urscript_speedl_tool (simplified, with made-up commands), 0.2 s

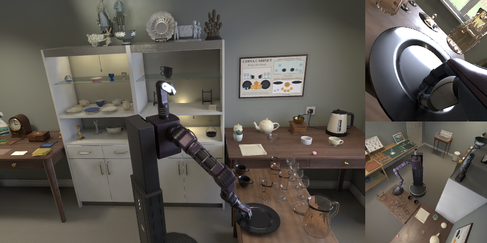R 310 1086 1225, 6 100 0, 99 -6 -10, 5, tips 14 34 103, 18 52 105, 3 52 105, -11 52 102, -23 54 92. Base. Camera 1790, -2 35 94, 100 6 0

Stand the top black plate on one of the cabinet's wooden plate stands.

speedl(in_tool([0.003, -0.048, -0.001, 0.00, 0.00, 0.00]), a=5)
rq_move(165)
set_thumb([-0.004, -0.016, -0.002])
set_index([0.000, 0.000, 0.000])
set_middle([0.000, 0.000, 0.000])
set_ring([0.000, 0.000, 0.000])
set_little([0.000, 0.000, 0.000])
set_base([0.000, 0.000, 0.00])
